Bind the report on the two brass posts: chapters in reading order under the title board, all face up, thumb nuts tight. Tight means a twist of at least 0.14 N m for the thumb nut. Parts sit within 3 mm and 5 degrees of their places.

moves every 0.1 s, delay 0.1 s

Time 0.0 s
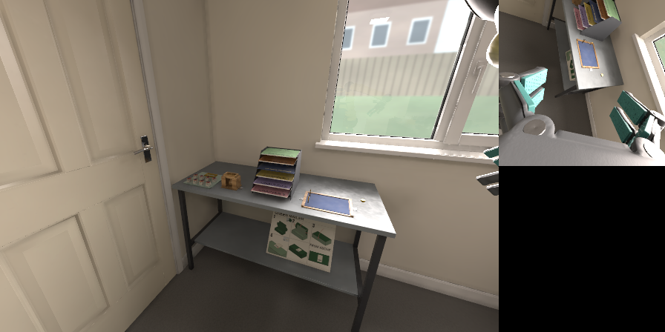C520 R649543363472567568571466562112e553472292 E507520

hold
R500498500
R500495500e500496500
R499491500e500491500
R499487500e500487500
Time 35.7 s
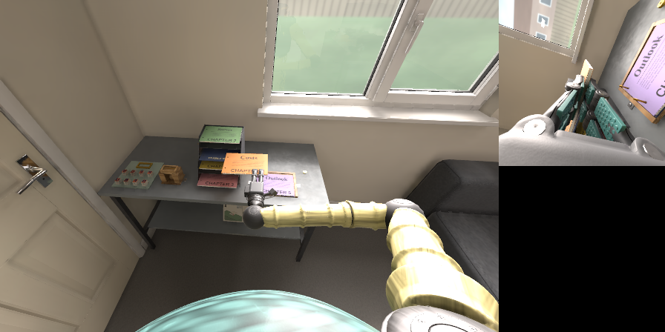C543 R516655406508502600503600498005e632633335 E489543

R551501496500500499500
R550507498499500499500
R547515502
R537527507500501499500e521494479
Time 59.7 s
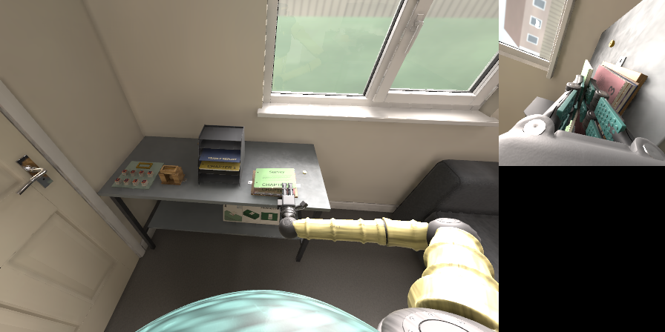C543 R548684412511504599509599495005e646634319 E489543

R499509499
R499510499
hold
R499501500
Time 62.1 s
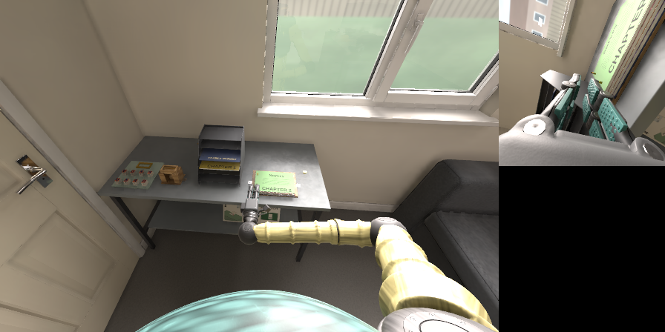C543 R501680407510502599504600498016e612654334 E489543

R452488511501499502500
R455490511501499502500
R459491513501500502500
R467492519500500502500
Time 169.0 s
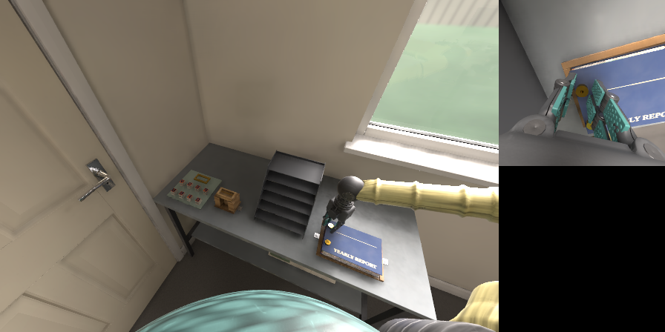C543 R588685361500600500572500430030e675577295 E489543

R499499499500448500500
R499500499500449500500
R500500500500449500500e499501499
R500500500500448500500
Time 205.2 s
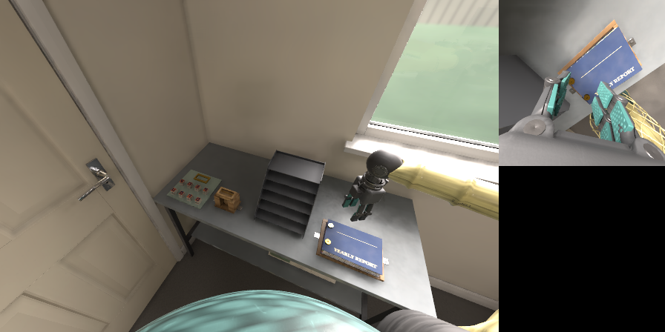C543 R598652356500600500514500401050e682583271 E489543

hold
hold
hold
hold
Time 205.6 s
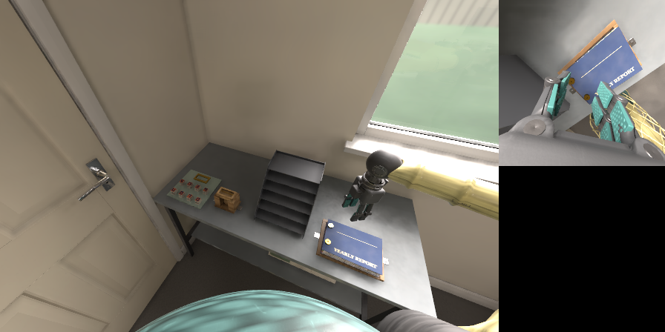C543 R598652356500600500514500401050e682583271 E489543

hold
hold
hold
hold
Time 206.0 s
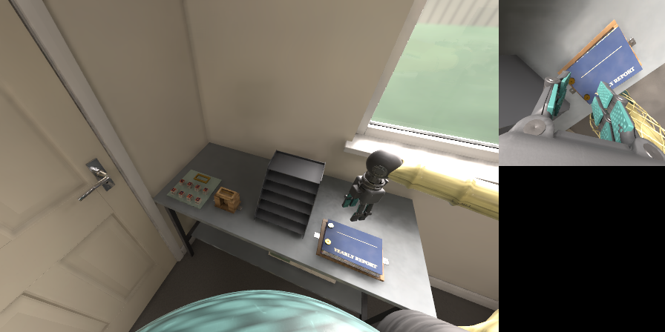C543 R598652356500600500514500401050e682583271 E489543

done
